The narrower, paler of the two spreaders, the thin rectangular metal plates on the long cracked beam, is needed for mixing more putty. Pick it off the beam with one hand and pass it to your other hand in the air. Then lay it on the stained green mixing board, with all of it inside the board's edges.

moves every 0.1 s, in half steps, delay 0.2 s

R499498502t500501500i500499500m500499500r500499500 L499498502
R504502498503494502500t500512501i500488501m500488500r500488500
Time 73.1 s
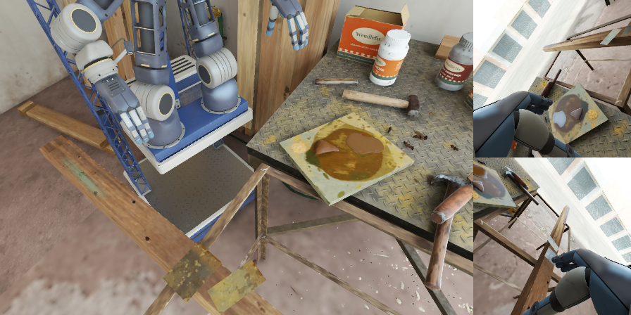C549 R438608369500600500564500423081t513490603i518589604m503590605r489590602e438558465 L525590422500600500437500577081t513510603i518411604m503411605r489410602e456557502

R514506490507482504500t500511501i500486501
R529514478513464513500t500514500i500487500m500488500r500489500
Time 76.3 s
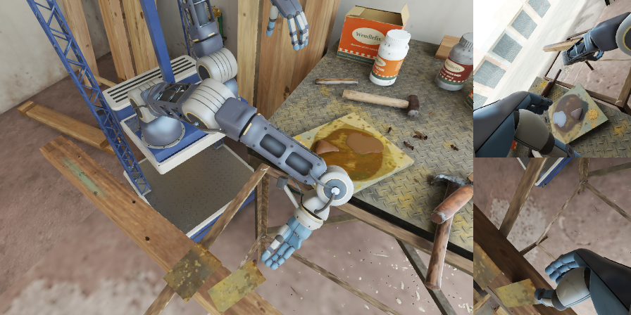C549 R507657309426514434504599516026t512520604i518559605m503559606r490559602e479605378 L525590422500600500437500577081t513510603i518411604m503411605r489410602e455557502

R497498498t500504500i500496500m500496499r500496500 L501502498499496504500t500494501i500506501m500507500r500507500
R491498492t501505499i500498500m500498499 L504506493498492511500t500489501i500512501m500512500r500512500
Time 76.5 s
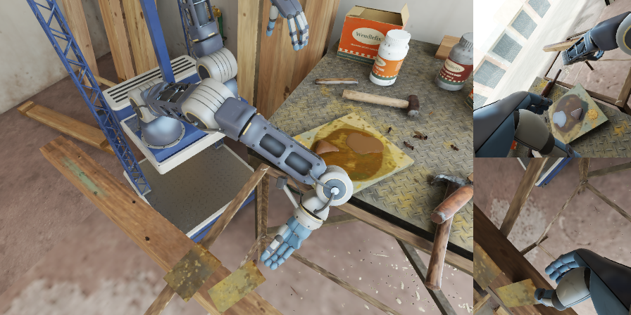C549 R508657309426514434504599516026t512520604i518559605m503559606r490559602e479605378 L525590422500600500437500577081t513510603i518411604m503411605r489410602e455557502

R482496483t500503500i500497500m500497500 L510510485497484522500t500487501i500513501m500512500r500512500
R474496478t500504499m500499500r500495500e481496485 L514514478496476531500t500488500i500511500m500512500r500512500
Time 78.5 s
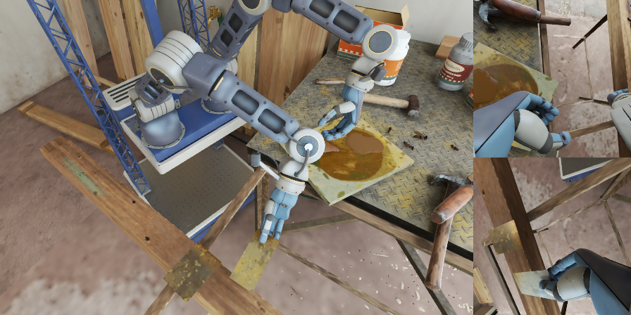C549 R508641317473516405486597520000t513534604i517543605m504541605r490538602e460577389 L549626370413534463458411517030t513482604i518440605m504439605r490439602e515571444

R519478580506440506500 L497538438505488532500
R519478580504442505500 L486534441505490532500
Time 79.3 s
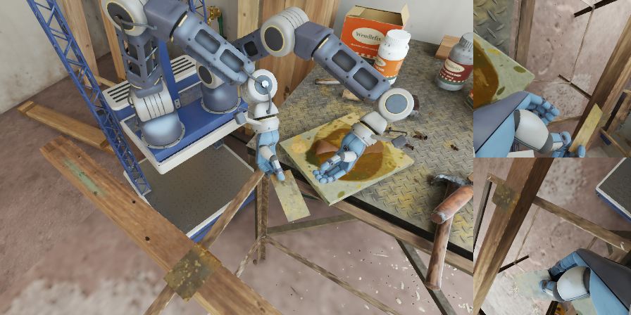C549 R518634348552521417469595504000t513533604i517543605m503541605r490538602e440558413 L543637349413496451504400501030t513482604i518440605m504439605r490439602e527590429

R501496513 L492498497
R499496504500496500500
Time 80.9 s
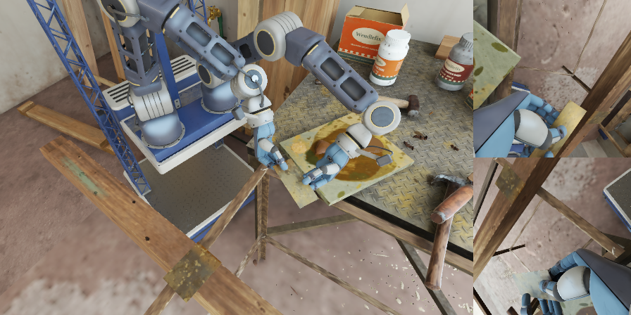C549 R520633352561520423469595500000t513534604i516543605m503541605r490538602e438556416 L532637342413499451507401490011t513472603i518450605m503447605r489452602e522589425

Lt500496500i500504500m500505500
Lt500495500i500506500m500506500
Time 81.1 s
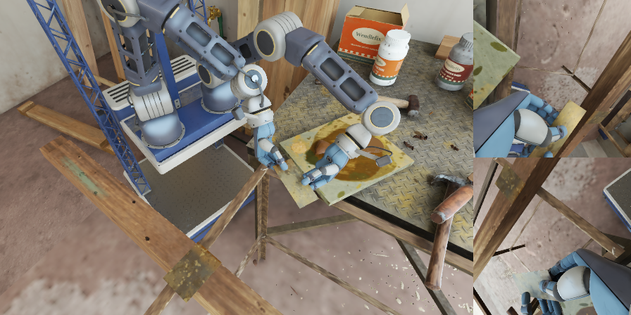C549 R520633352561520423469595500000t513534604i516543605m503541605r490538602e438556416 L532637342413499451507401490010t513472605i518451605m503449605r489455603e522589425

Lt500494500i500506500m500506500
Lt500495500m500505500
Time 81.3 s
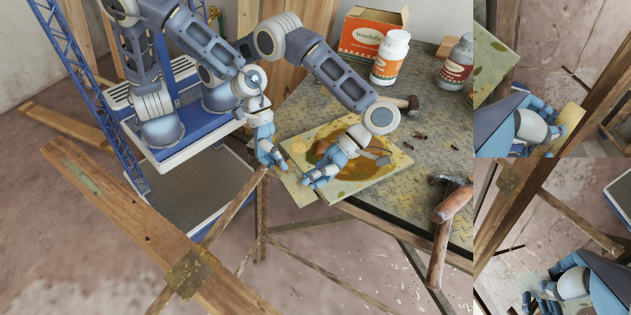C549 R520633352561520423469595500000t513534604i516543605m503541605r490538602e438556416 L532637342413499451507401490004t513469605i518453606m503452605r489457603e522589425

L498496503t500495498i500504498m500501499r500504500
Lt501489495i499507497m500501498
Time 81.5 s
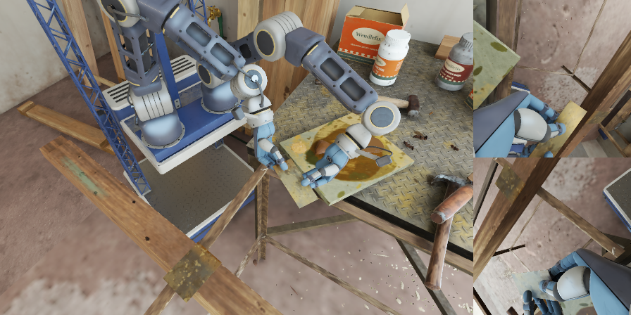C549 R520633352561520423469595500000t513534604i516543605m503541605r490538602e438556416 L532637342413499451507401490000t513467605i518456606m503456606r489457602e522589425

Lt501482492i499509496m500503498
Li499508496m500503498r501504498
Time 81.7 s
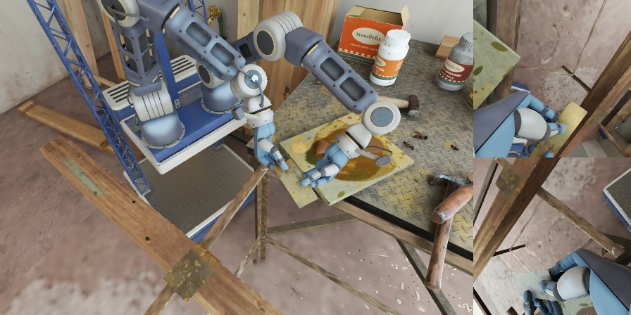C549 R519633352561520423469595500000t513534604i516543605m503541605r490538602e438556416 L532636343413499451507401490000t513467605i518458605m503457605r489459603e522589425

Lt501481493m500503499
Lt501481492
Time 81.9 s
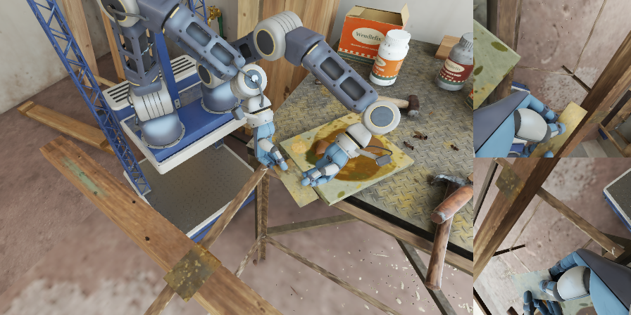C549 R519633352561520423469595500000t513534604i516543605m503541605r490538602e438556416 L532636343413499451507401490000t513467605i517458605m503458604r489460603e522589425

hold
Rt500507497i500495498m500499499
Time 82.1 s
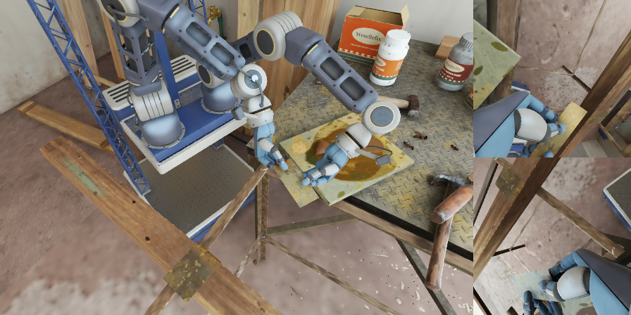C549 R519633352561520423469595500000t513534604i516543605m503541605r490538602e438556416 L532636343413499451507401490000t513467605i517458605m503458604r489460603e522589425

R503498502t499500500i500499500m500499500 L502498504
R507500504t500498500i500502500m500502500r500502500 L506498506
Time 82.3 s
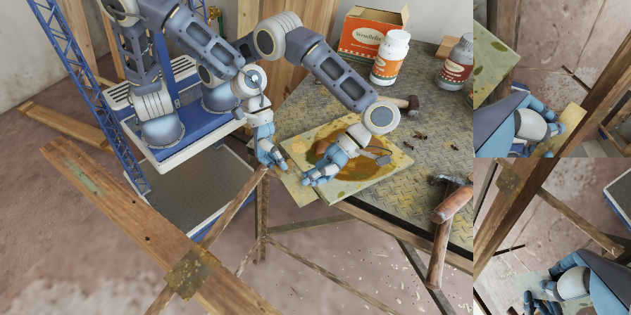C549 R519633352561520423469595500000t513533604i516543605m503541605r490538602e438556416 L532636343413499451507401490000t513467605i517458605m503458604r489460603e522589425

R508500506t500496500i500504500m500505500r500505500 L507498507
R502496508t500490500i500511500m500515501r499518502 L511498509
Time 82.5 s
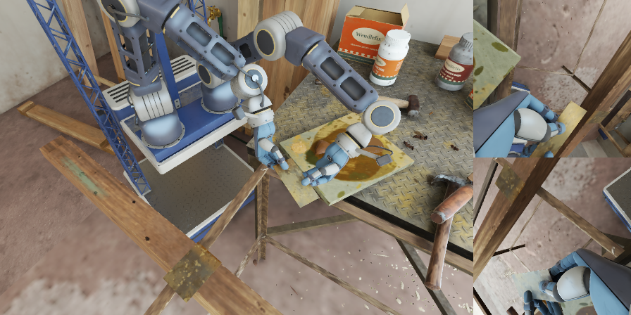C549 R520633352561520423469595500000t513532604i516544606m503541605r490538602e438556416 L532636343413499451507401490000t513467605i517458605m503458604r489460603e522589425

R492494516496500502500t500476500i500524499m500522501r499529502 L517498511
R470490516494502506500t500481500i500520500m500521500r500523500 L528500519501502496500
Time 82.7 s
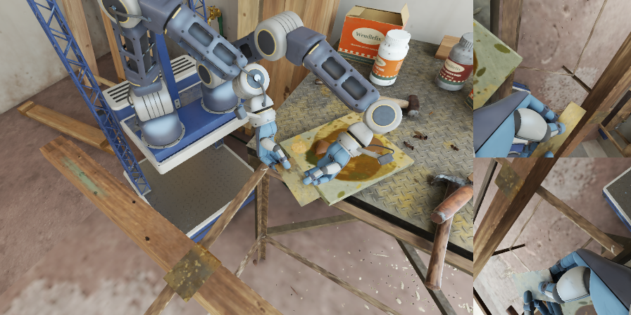C549 R521633353561520423469595500003t513530604i516546605m503544605r490541602e439557415 L533636344413499451507401490000t513467605i517458605m503458604r489460603e523589425

R447484508491506506500t500489500i501513499 L544502531502504489500
R432480484492512504500i501504500r501505498 L557506547504506479500
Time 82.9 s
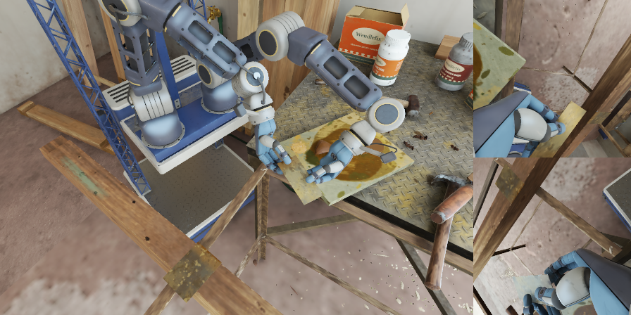C549 R518632355560519422467594498037t513513604i517564605m503562606r489564604e437556418 L536637345413500451506401490000t513467605i517458605m503458604r489460603e524590426

R427482452494520501500m501502500 L566512560506508466500
R426482430496524499500r500501500 L567520568509510458500
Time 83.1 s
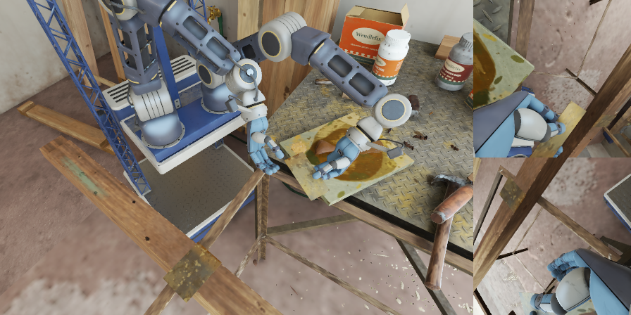C549 R511630353556518419465594497045t513510604i517568605m503567605r490567602e434554423 L543638350412507453498401488000t513467605i517458605m503458604r489460603e526590427

R425482424497526498500 L561530574509510453500
R423480428496526495500 L550542569509512453500
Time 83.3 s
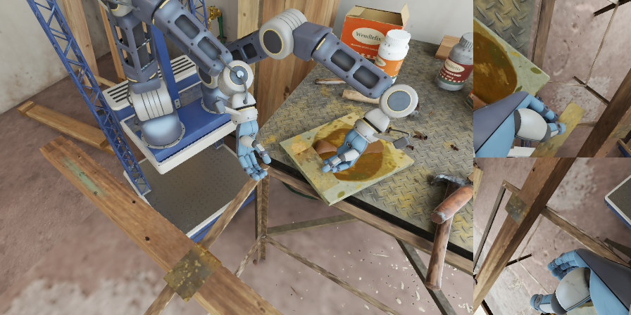C549 R505629348551517416465594498045t513510604i517568605m503568605r490568602e434554424 L548639355412518456487402486000t513467605i517458605m503458604r489460603e526589428

R419478434495526497500 L541552558509512453500
R422478444495524497500 L529558540510512452500
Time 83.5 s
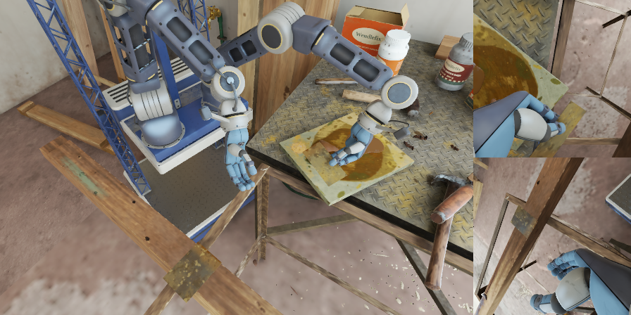C549 R495626337541515410467594501045t513510604i517568605m504568605r490569602e432554423 L556645365416538462466408484000t513467605i517458605m503458604r489460603e524585431

R427480454497522498500 L513552523510512452500
R441484466496518499500 L503540509509510458500
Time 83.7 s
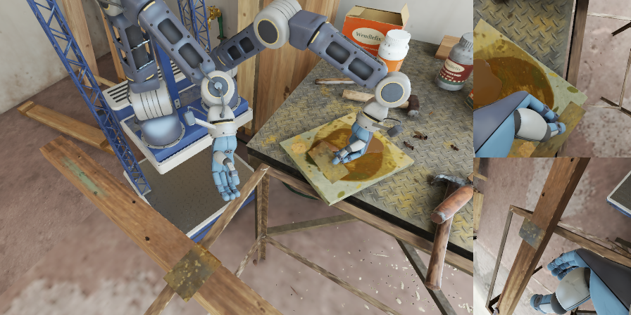C549 R488625332534513407467594502045t513510604i517568605m504568605r490569602e431554423 L559651369421550465453413482000t513467605i517458605m503458604r489460603e522583432

R459488478496512499500 L498526503505506467500
R477492487498506499500 L497518501503504481500
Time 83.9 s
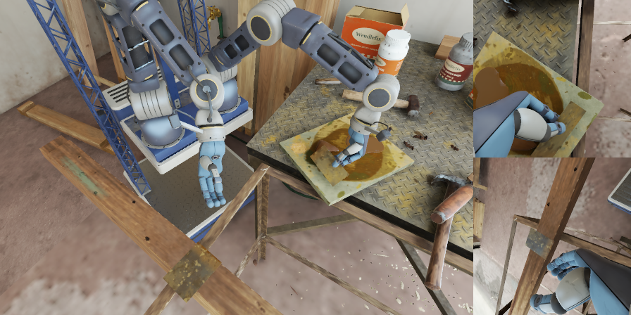C549 R479622327526512404468595503045t513510604i517568605m504568605r490568602e430554424 L561658371431566472436426482000t513467605i517458605m503458604r489460603e516579431

L497516501501502491500
R497498501 L497516501
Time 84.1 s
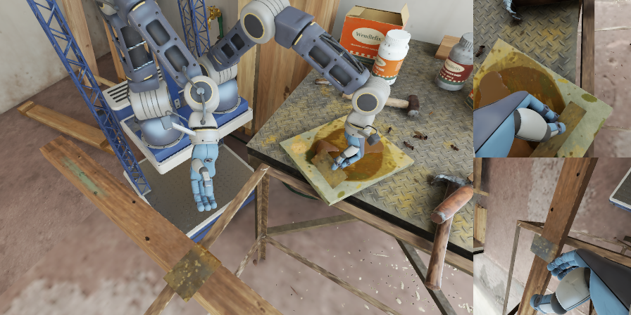C549 R476622325524511403469595503045t513510604i517568605m504568605r490568602e430554424 L561660371436572473430431482000t513467605i517458605m503458604r489460603e513578430

hold
hold
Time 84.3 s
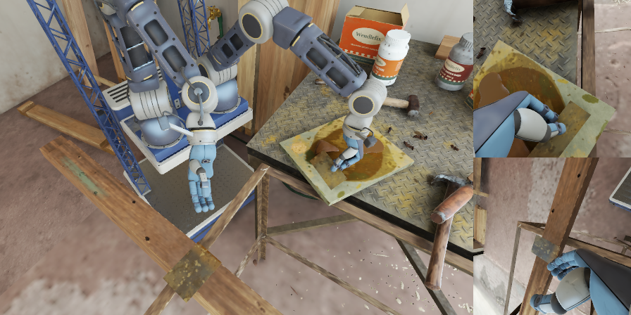C549 R476622325524511403469595503045t513510604i517568605m504568605r490568602e429554424 L561661371437573474429432483000t513468605i517458605m503459604r489460603e513578430

hold
hold
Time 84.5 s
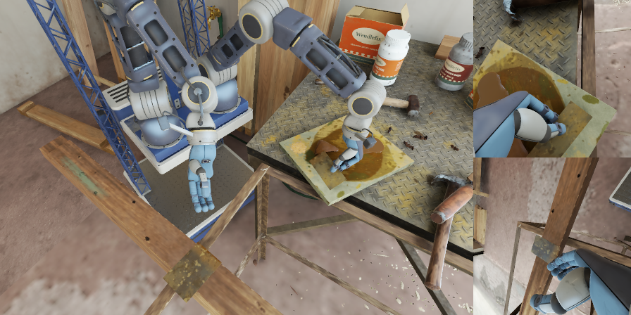C549 R476622325524511403469595503045t513510604i517568605m504568605r490568602e429554424 L561662371437573474429432483000t513468605i517459605m503459604r489460603e513578430

hold
R501496503
